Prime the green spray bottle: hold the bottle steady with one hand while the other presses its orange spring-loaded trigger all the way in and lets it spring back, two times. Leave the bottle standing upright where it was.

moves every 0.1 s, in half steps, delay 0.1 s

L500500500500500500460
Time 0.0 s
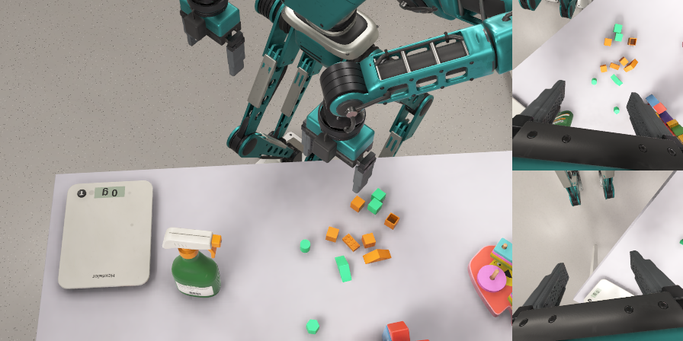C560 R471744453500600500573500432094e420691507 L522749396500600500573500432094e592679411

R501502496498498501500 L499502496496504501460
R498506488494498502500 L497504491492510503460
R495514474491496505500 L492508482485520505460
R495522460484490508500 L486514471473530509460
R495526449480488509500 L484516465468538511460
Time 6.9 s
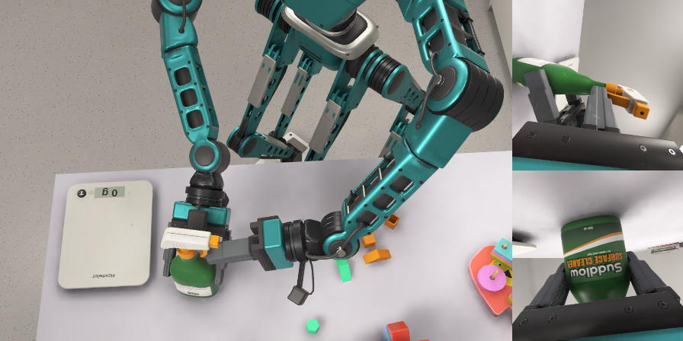C560 R459788363484548414598500482082e453734477 L468764365402521495480402499000e564699396

hold
hold
R513500500 L505500502
R510500499501496504500 L522500501
R508500499501496502500 L527498499e513492502
R506500500500498500500 L523498499
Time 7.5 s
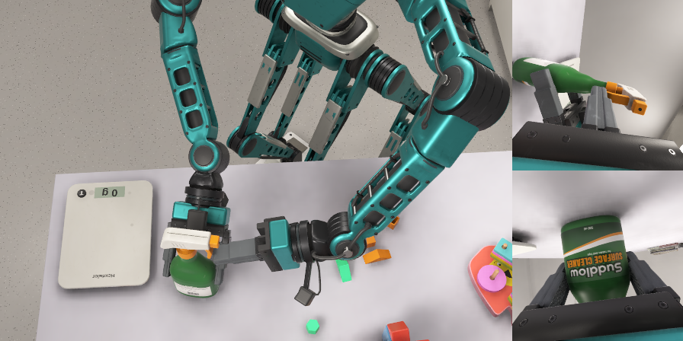C560 R460788363485548414599501483082e453734477 L473764365402521496479402499000e566698396

L516500499
hold
L496500499
L484500501
R504500501501500502500 L476500504
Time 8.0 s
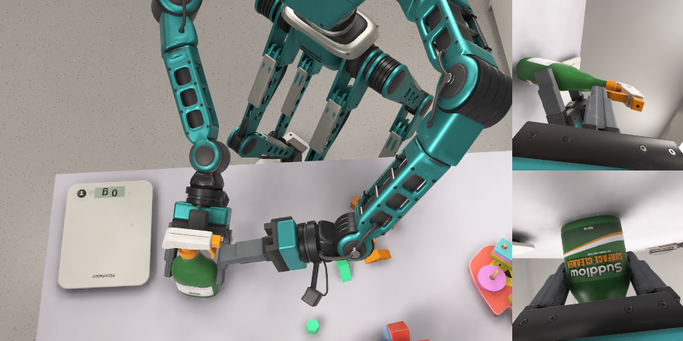C560 R460788363485548414599500483082e454734477 L473764365402521496479402499000e566698396

R506500500501500504500 L474500505
R508500499 L470500506
R508500499500498506500 L470500506
R510500499
L487500505
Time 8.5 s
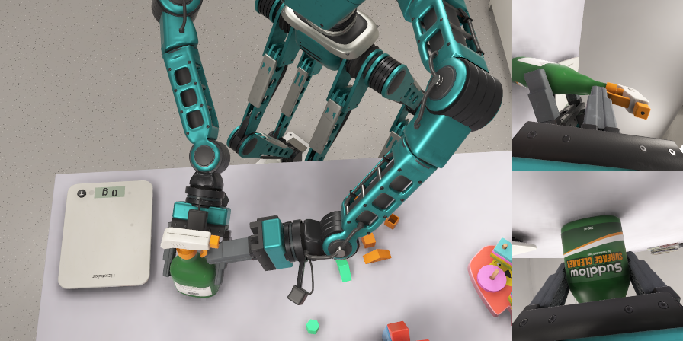C560 R459788363484548414598501482082e454734477 L468764365402520495480402499000e563699396

hold
hold
R513500500501498504500 L507500502
L523498500
R511500501500496500500 L535498497
R506500500 L543498496500500500540e525490504
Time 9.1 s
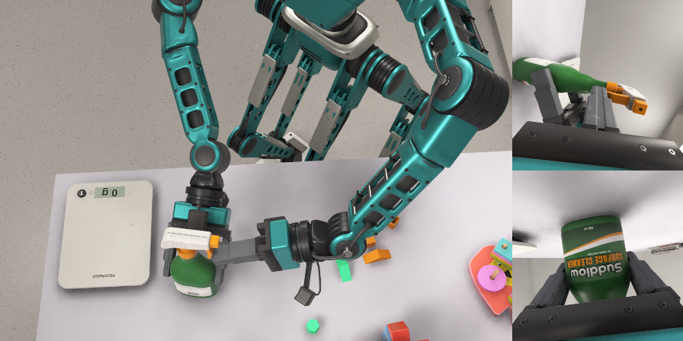C560 R460788363485548414599501483082e453734477 L473764365402520496480402499000e567698396

L564500491500500500540
L578500488500500500540
L568500489500500500540
R500500500499502498514 L548500492500500500540
L526500495500500500540
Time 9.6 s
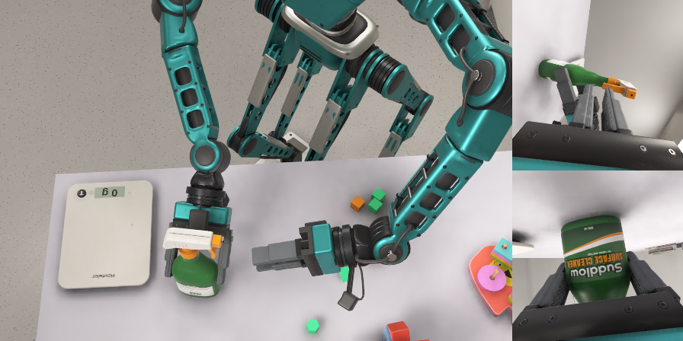C560 R460788363485548414599500483083e454734477 L491764362402521495479402499031e578697398

R500500500502500499500 L508500499500500500540
L500500500500500500540
R499498503 L500500500500500500540
R501496510 L500500500500500500540
R503488520
